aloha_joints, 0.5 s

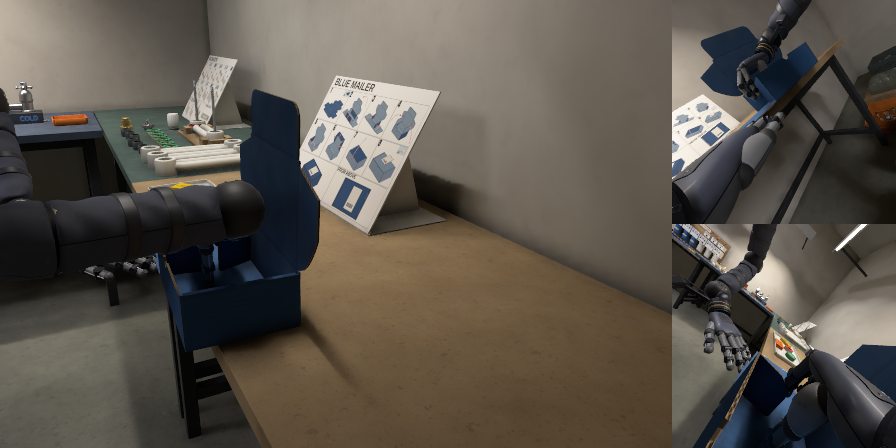R joints 6 25 -18 87 92 -72 -87, 411 -103 844, 2 49 -87, 4 87 49, 50, tips 16 -12 123, 20 47 124, 4 58 125, -12 53 119, -28 51 110. L joints 6 36 -84 94 -78 -34 107, 276 23 724, 34 -30 -89, -66 60 -45, 30, tips 56 -104 74, 27 -143 97, 4 -153 102, -18 -145 97, -40 -123 85. Torso joints 802. Base. Camera 249 -892 1170, 43 84 -34, 89 -45 1
[0.104, 0.636, -1.469, 1.648, -1.354, -0.585, 1.866, 0.31, 0.056, -0.104, 0.074, 0.027, -0.143, 0.097, 0.004, -0.153, 0.102, -0.018, -0.145, 0.097, -0.040, -0.123, 0.085, 0.097, 0.441, -0.309, 1.525, 1.613, -1.260, -1.521, 0.52, 0.016, -0.012, 0.123, 0.020, 0.047, 0.124, 0.004, 0.058, 0.125, -0.012, 0.053, 0.119, -0.028, 0.051, 0.110, 0.802, 0.000, 0.000, 0.000]

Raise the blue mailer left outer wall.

[0.130, 0.643, -1.449, 1.727, -1.141, -0.561, 1.663, 0.30, 0.056, -0.104, 0.074, 0.027, -0.143, 0.097, 0.004, -0.154, 0.102, -0.018, -0.145, 0.097, -0.040, -0.123, 0.085, 0.086, 0.410, -0.258, 1.422, 1.741, -1.317, -1.661, 0.52, 0.015, -0.012, 0.123, 0.020, 0.047, 0.124, 0.004, 0.058, 0.125, -0.012, 0.053, 0.119, -0.028, 0.051, 0.110, 0.801, 0.000, 0.000, 0.000]
